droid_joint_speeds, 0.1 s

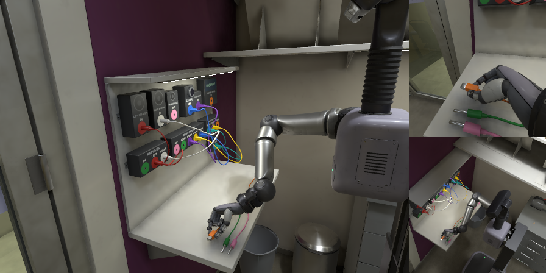R joints 84 18 59 115 2 59 -14, 428 158 35, 13 74 -66, 99 -17 0, 3, tips 13 29 105, 13 53 106, 5 37 56, -8 35 50. Torso joints 801. Base. Camera 168 723 534, 42 -86 -30, -90 -43 -4

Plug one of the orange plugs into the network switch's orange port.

[0.47, 0.46, 0.19, 0.62, 0.61, 0.13, 0.00, 1.00, -0.003, 0.010, 0.000, 0.000, -0.014, -0.001, 0.000, 0.000, 0.000, 0.000, 0.010, -0.008, 0.001, 0.000, 0.000, 0.00]
